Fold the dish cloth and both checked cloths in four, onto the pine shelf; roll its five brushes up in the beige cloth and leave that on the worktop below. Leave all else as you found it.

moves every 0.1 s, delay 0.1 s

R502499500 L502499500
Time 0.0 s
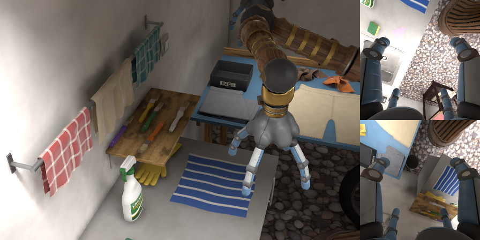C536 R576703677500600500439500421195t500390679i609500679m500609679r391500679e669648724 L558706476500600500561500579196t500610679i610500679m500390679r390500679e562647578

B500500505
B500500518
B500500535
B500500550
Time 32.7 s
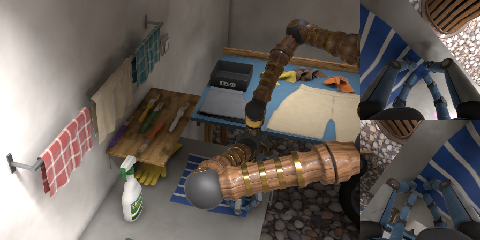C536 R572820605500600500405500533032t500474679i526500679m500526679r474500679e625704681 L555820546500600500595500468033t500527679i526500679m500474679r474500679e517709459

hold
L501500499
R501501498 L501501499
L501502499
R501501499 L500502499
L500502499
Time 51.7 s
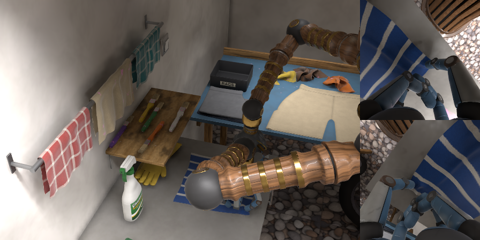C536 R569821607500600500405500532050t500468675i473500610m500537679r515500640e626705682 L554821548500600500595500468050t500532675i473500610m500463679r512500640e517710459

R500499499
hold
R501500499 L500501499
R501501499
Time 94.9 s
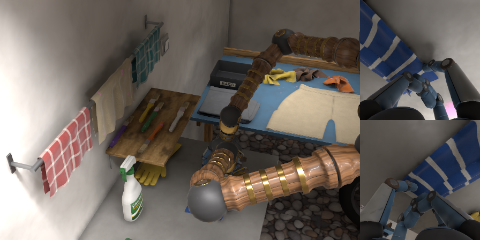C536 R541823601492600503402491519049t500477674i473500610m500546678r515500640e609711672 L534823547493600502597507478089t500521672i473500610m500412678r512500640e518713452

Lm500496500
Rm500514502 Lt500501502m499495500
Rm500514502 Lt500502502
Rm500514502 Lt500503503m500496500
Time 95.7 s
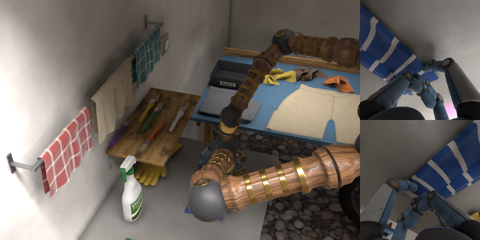C536 R541823601491600503402491519067t500478673i473500610m500564680r515500640e609711672 L534823547493600502597507478100t500521671i473500610m500402679r512500640e518713452

Rm500514500 Lt500501500
Rm500514499 Lt500501502m500498500
Rt500500501m499514499 Lt500502502
Rt500499502m499514499 Lt500503503
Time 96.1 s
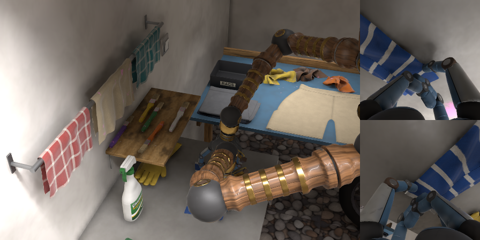C536 R541823601491600503402491519082t500478672i473500610m501580680r515500640e609711672 L534824547493600502597507478103t500521671i473500610m500398679r512500640e518713452

R500500500500500499500t500498502m499511499
Rm500509499 L501501499t500501500
R500501500500499499500t500500499m500507500 L501502499t500500499
R501502500500499499500m500506500 L500502499500500499500
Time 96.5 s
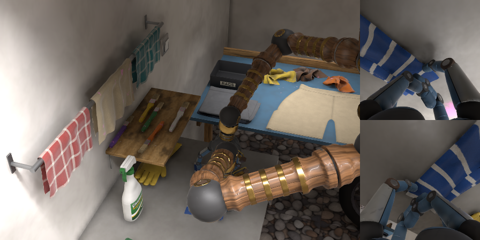C536 R541823601493600502402492519095t500478672i473500610m500593679r515500640e609711672 L534824547493600502597507478104t500521671i473500610m500398679r512500640e518713452

R501501499500500498500 Lt500501501
R500501499 L500501499500500499500t500502502
R500501499500500498500t500499501 L500502499499500499500t500503503
Rt500498502 L500502499499500499500t500504504
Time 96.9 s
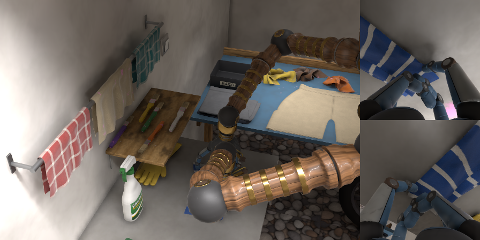C536 R541823601494600502402494518099t500479671i473500610m500597679r515500640e608711671 L534824547495600502597506478103t500520670i473500610m500398679r512500640e519713451

R500502500500500498500t500497503
L500502499500500499500t500501500
Rt500500499
L501502499500500499500
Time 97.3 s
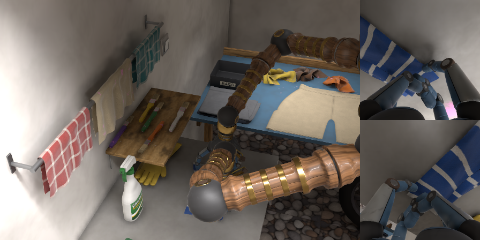C536 R541823601495600502402495518100t500478672i473500610m500598679r515500640e607711671 L534824547495600501597505478104t500520671i473500610m500397679r512500640e518713452

R501502500 L501502499t500501501
Lt500502502
Rt500499501 Lt500503503
Rt500498502
Rt500498503 Lt500504503
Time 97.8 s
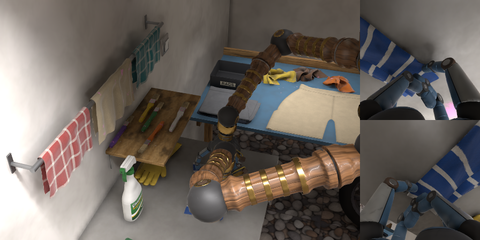C536 R541823601495600502402494518100t500479671i473500610m500598678r515500640e608711671 L534824547495600502597505478104t500520671i473500610m500397678r512500640e518713452

R501502500 Lt500501500
Rt500500499
hold
Lt500501501
Rt500499501 Lt500502502
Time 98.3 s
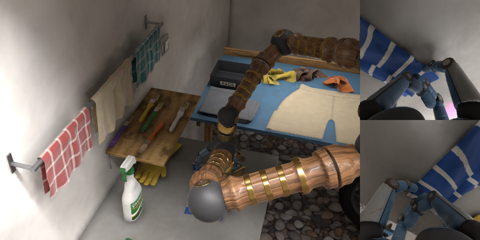C536 R541823601495600502402495518100t500479671i473500610m500598678r515500640e608711671 L534824547495600502597505478104t500520670i473500610m500397678r512500640e518713452

Lt500503503
Rt500498502
R501499499t500497503 L501499499t500504503
R501494499 L501494499t500501500
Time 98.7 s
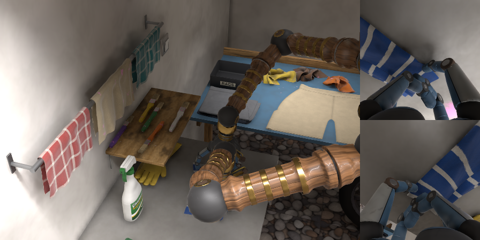C536 R541823601495600502402494518100t500478672i473500610m500598678r515500640e608711671 L534824547495600502597505478104t500521671i473500610m500397678r512500640e518713452

R502490499t500500499 L502490499
R504487499t500502498 L504487499
R506488497499500499500 L506489498500500499500t500501500
R507492497499500498500 L507493497t500501501
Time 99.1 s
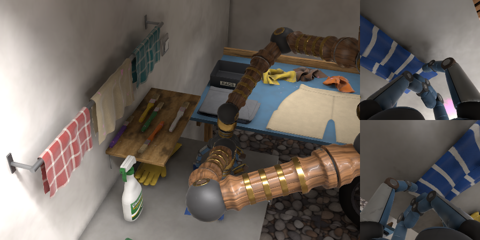C536 R542819601496600502402496518100t500478672i473500610m500598679r515500640e608709672 L535819547496600502597504478104t500521671i473500610m500398679r512500640e518711451

Rt500499501 L505497498499500499500t500502502
Rt500498502 Lt500502502
Rt500498503 Lt500501502
R501498499 L502498499t500498499
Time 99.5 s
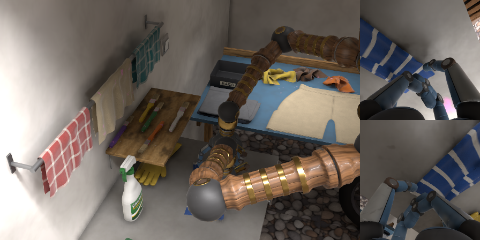C536 R543818601498600501402498518101t500477673i473500610m500598679r515500640e608708673 L536818546498600501597503478107t500524673i473500610m500398679r512500640e518711451

R503496498t500501498 L506496498t500498498
R505494496500500499500 L509495497500500499500
R506494495 L511495496
R506495494499500499500 L513495496500500499500t500501501
